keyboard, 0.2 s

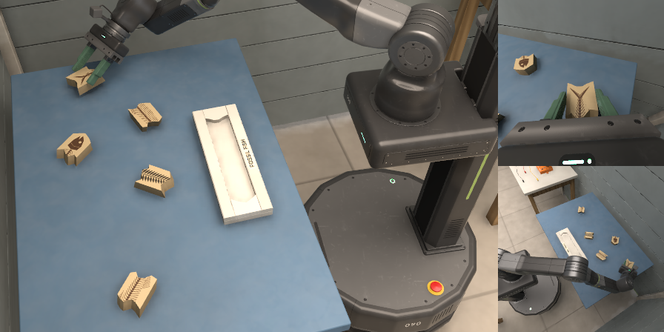R -416 1070 1196, -60 55 -58, -69 0 72, 55. Base. Camera 1112, 0 77 64, 100 -1 0

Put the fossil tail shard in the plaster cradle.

> a1 r25 s6 e5 l1 x10
